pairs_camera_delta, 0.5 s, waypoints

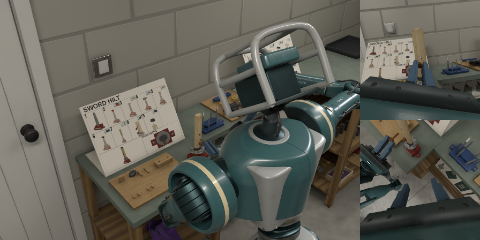R 269 -12 1449, -46 78 43, -15 -54 83, 55. L 111 98 1391, -53 -66 54, 74 -4 67, 11. Base. Camera 1791, -1 -84 -55

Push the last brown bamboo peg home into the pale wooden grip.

L: position x=+4 y=-7 z=+3 rotation rx=+1.5 ry=-0.5 rz=+0.8 grip=-11 | base forward=+0 left=+0 turn_left=+0.0
